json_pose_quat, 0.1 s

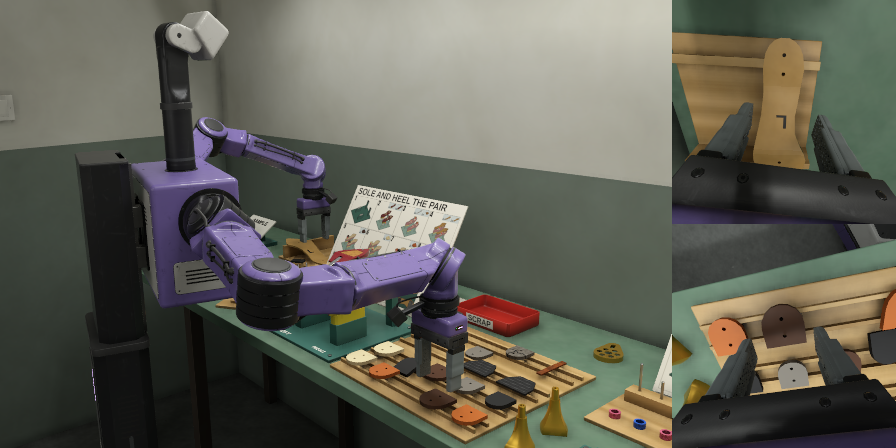R 397 -467 65, 0 0 -100, -24 97 0, 66. L 527 483 91, -1 -1 -100, -99 -13 1, 68. Base. Camera -201 -1442 621, 37 90 -23, 92 -39 -3
{"right": {"position": [0.397, -0.467, 0.065], "rotation": [0.002, 0.119, -0.993, 0.000], "gripper": 0.066}, "left": {"position": [0.527, 0.483, 0.091], "rotation": [0.008, 0.752, -0.660, 0.000], "gripper": 0.068}, "base": [0.000, 0.000, 0.000]}

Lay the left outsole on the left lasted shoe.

{"right": {"position": [0.396, -0.467, 0.065]}, "left": {"position": [0.530, 0.490, 0.088], "rotation": [0.004, 0.758, -0.653, -0.001]}}
